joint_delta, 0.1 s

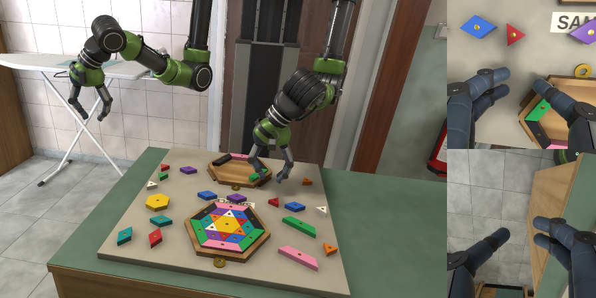R joints 32 1 122 -27 -91 -144, 395 -478 979, 0 0 -100, -23 97 0, 27, tips 0 -23 145, 12 22 147, -12 22 147. L joints -18 5 103 32 -96 110, 480 49 901, 5 10 -99, -7 -99 -11, 27, tips 0 22 145, 12 -22 147, -12 -22 147. Torso joints 684. Base. Camera 1164 6 1307, -89 -11 -45, -15 99 5

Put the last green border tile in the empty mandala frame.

Rt500501500i500500500m500501500 L563528459456650687499t500500500i500500500m500500500 B500500500
